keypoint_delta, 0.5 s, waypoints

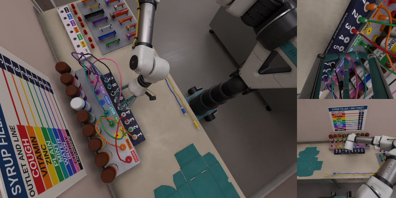R -95 689 157, -53 80 -29, -69 -61 -40, 9, tips 0 -8 198, 11 5 198, -11 5 199. Base. Camera 784, 6 96 26, 100 -7 0

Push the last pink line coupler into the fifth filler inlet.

R497506499494495496506505503t500511496i483492494m519490492 B500500500
